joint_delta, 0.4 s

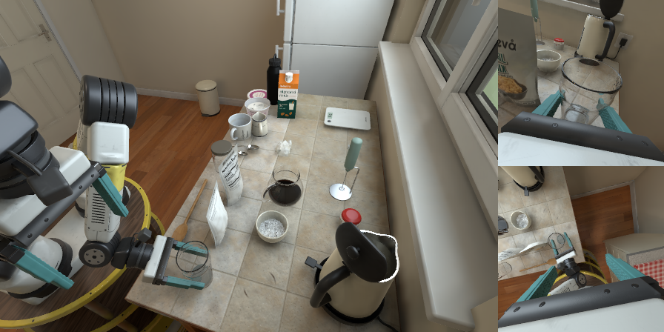R joints -14 7 0 77 -9 98 13, 498 -126 403, 0 0 -100, 0 -100 0, 110. L joints -10 41 35 139 61 -81 154, 559 -8 70, 86 23 -45, 26 -97 0, 78. Camera 798 -226 733, -25 67 -70, 95 30 -5

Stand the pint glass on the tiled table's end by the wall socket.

L500500501500502500499532
